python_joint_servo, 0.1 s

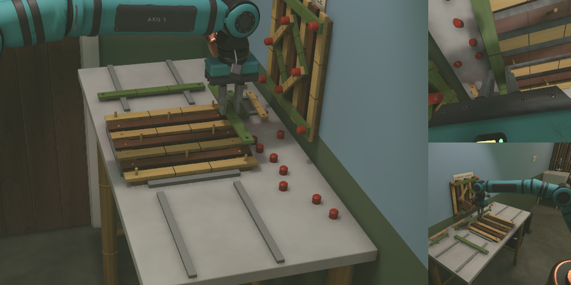R joints 9 30 69 0 81 -79, 942 -133 83, 0 0 -100, -94 33 0, 23. Camera 55 -1249 853, 52 68 -52, 81 -58 4
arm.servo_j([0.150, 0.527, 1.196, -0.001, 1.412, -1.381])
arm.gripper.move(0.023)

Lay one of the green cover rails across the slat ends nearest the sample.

arm.servo_j([0.150, 0.529, 1.216, -0.001, 1.391, -1.382])
arm.gripper.move(0.000)
